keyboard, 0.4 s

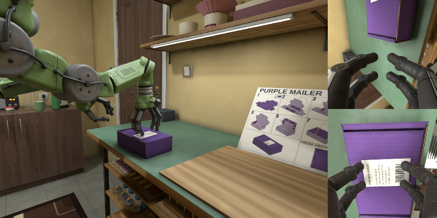R -68 209 757, 5 100 4, -74 6 -67, 60, tips 18 -38 147, 18 39 148, -18 39 147, -18 -38 147. L -253 162 810, 57 64 52, -48 77 -43, 14, tips 19 15 147, 18 -15 146, -18 -15 147, -18 15 147. Base. Camera 1136, 0 16 99, 100 -1 0

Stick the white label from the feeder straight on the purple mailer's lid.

R> d29 r47 s62 i2 l2 x1 index 0 -1 -1 middle 0 -1 -1 L> x1
